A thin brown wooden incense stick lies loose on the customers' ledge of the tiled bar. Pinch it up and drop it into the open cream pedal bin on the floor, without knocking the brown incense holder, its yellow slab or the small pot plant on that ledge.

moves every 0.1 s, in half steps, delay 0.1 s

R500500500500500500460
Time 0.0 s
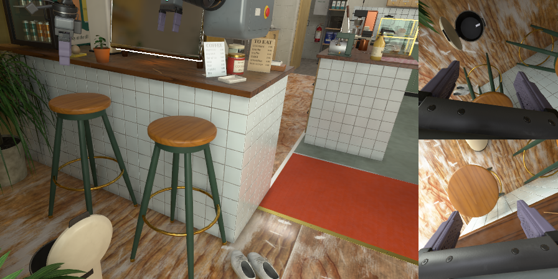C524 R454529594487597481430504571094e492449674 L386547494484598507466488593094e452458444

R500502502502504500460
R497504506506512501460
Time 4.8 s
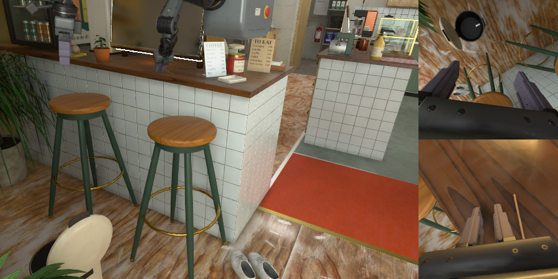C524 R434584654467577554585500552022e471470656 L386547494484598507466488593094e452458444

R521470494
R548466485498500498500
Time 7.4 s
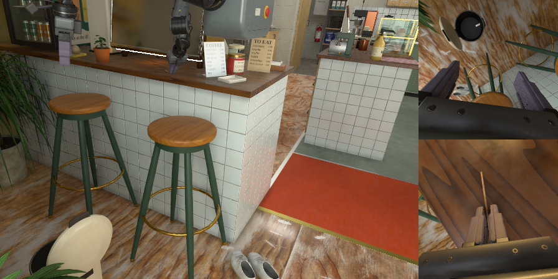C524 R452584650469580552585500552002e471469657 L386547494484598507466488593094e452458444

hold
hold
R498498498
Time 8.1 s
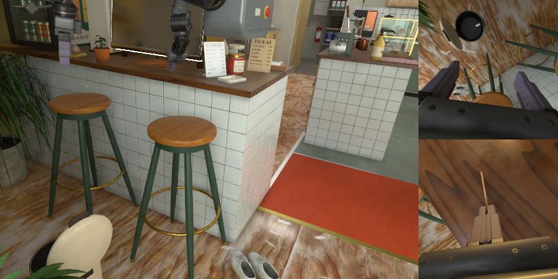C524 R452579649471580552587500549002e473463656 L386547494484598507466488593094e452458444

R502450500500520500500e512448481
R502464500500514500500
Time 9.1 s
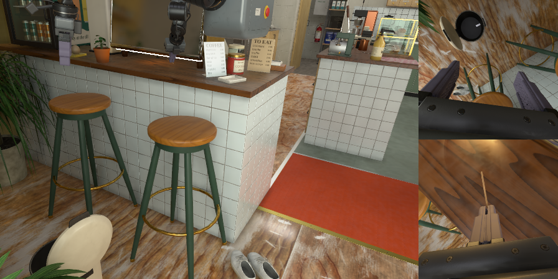C524 R450569648476580555592500539002e472455652 L387547492484598507464488593094e455458442

B507504533
B508505541
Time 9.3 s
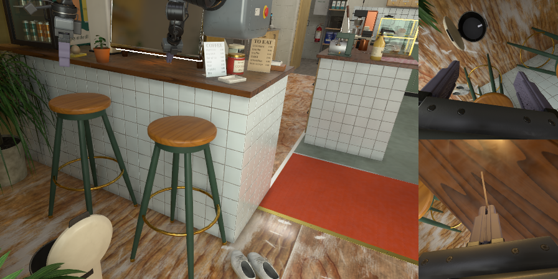C524 R445569645474580554590500543002e466455649 L389547486484598506460488591094e459458439

B509507548
B510508555
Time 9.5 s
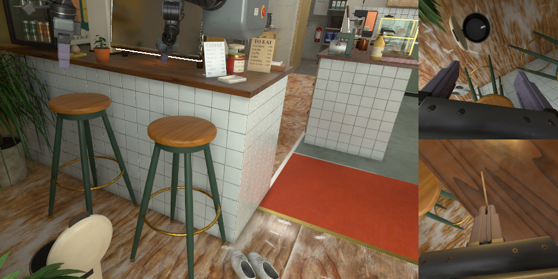C524 R438569639471580552587500549002e458455644 L392547477483598505454488588094e466458434

B512508561
B513508567
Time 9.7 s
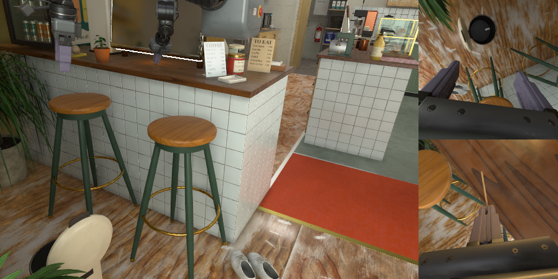C524 R429569630466580549583500556002e448455637 L397547465483598504447488584094e475458428

B513509571
B513510575
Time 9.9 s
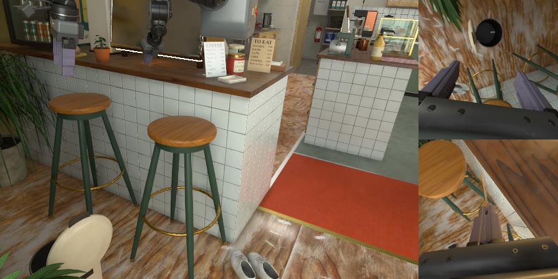C524 R419569619461580546576500565002e437455628 L405547452482598502438487578094e487458423

B514511578
B515511580
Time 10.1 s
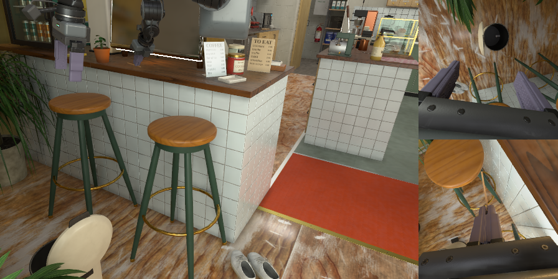C524 R410569605456580541568500573002e426455616 L415547437482598500430488570094e500458419

B515511581
B515511581
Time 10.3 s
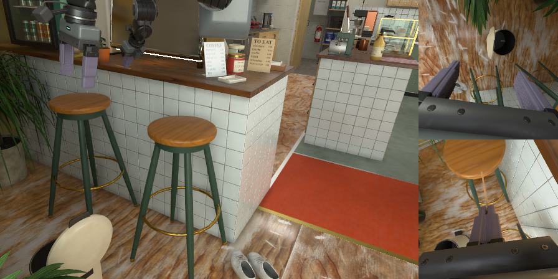C524 R401569590451580535559500581002e416455602 L428547424482598498421487561094e514458416

B515511580
B515511579
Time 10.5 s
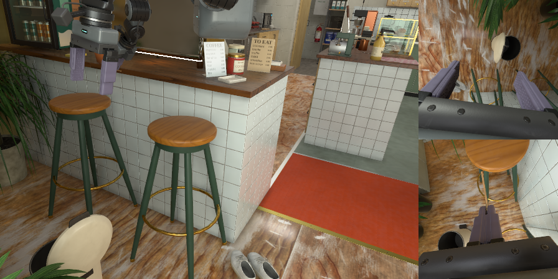C524 R395569574447580529548500588002e408455587 L442547412483598495415488550094e529458415

B514510576
B513509573
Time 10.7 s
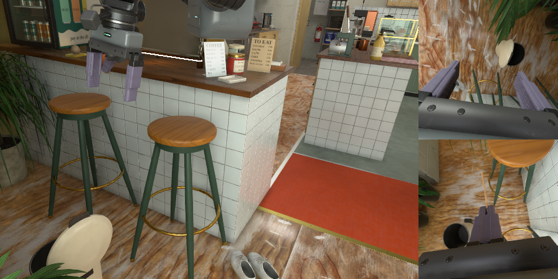C524 R391569557444580522537500593002e403455573 L457547402484598493409487540094e542458416

B512509569
B512509564
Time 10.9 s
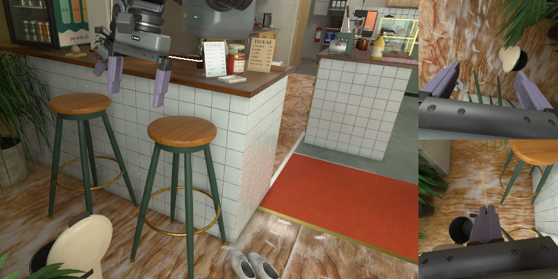C524 R389569542442580516527500596002e399455559 L472547395484598492405487530094e555458418

B511508558
B510507551
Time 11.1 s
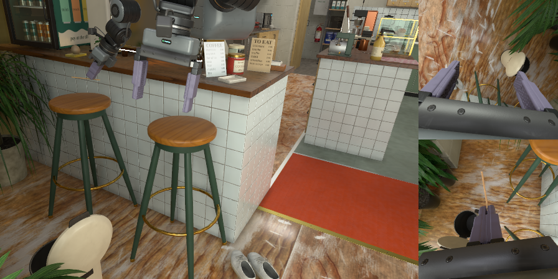C524 R389569528441580510517500598002e397455547 L485547390485598490403488520094e565458420

B508505544
B507504537
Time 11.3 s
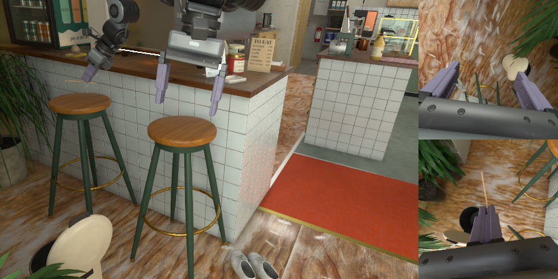C524 R389569517440580506510500599002e396455538 L496547387486598489402488513094e573458423

B506504529
B504503520
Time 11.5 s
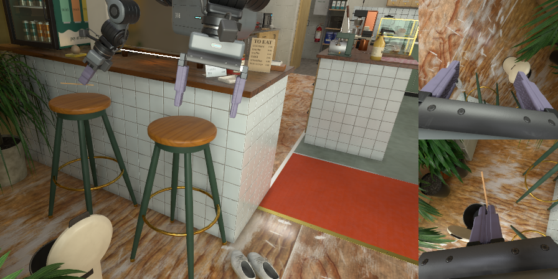C524 R390569510440580503505500600002e396455531 L504547386487598488401488508094e578458425

B502501512
hold
